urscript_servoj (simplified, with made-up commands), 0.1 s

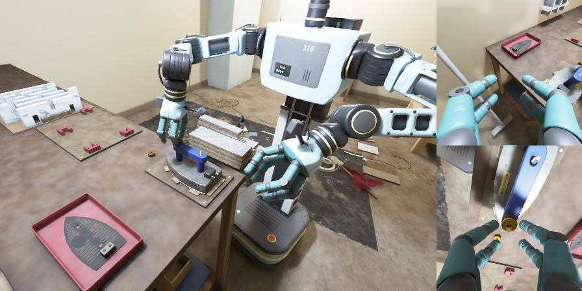R joints 82 26 -79 78 75 -98 19, 554 -133 127, 6 -10 -99, 85 52 0, 31, tips 19 -24 131, 19 24 131, -19 24 131, -19 -23 131. L joints 71 72 -79 120 -124 36 -58, 564 200 179, 72 -39 -57, -48 -88 0, 39, tips 19 28 131, 19 -28 131, -19 -28 131, -19 28 131. Torso joints 697. Base. Camera 866 359 491, -60 -57 -57, -71 70 5
right: servoj([1.4232, 0.4491, -1.3845, 1.3660, 1.3003, -1.7029, 0.3362])
right: rq_move(183)
right: set_thumb([0.019, -0.024, 0.131])
right: set_index([0.019, 0.024, 0.131])
right: set_middle([-0.019, 0.024, 0.131])
right: set_ring([-0.019, -0.023, 0.131])
left: servoj([1.2426, 1.2643, -1.3731, 2.0925, -2.1648, 0.6330, -1.0124])
left: rq_move(165)
left: set_thumb([0.019, 0.028, 0.131])
left: set_index([0.019, -0.028, 0.131])
left: set_middle([-0.019, -0.028, 0.131])
left: set_ring([-0.019, 0.028, 0.131])
set_torso([0.697])
set_base([0.000, 0.000, 0.0000])

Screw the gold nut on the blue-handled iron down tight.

right: servoj([1.4289, 0.4726, -1.4009, 1.3948, 1.3081, -1.6232, -0.2526])
right: set_index([0.019, 0.023, 0.131])
right: set_ring([-0.019, -0.023, 0.130])
left: servoj([1.2406, 1.2638, -1.3741, 2.0918, -2.1684, 0.6310, -1.0105])
set_torso([0.698])
